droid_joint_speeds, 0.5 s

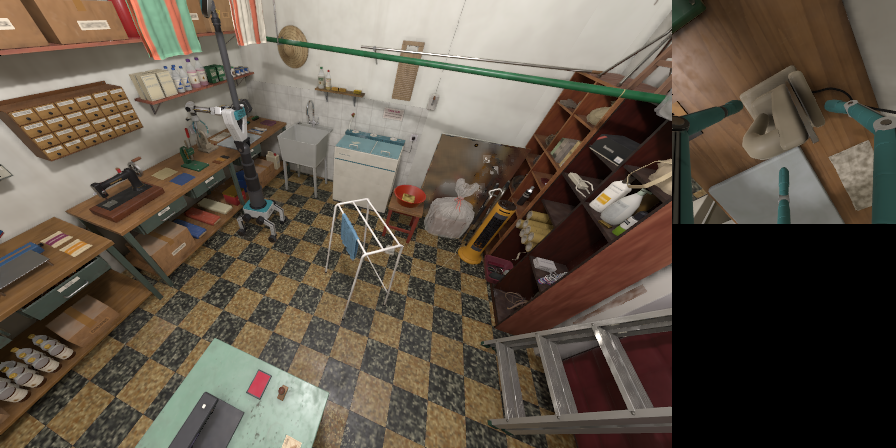R joints 66 28 -55 60 59 -98 90, 716 -315 1009, 0 -1 -100, 39 -92 1, 123, tips 0 -68 200, 59 34 200, -59 34 200. Torso joints 513. Base. Camera -1255 1813 2116, 12 -71 -70, -97 -22 5

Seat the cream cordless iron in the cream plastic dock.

[-0.19, 0.34, 0.08, 0.82, -0.16, 0.13, 0.37, 0.23, 0.000, -0.003, 0.000, 0.000, 0.000, 0.000, -0.002, 0.002, 0.000, 0.000, 0.000, 0.000, 0.000]
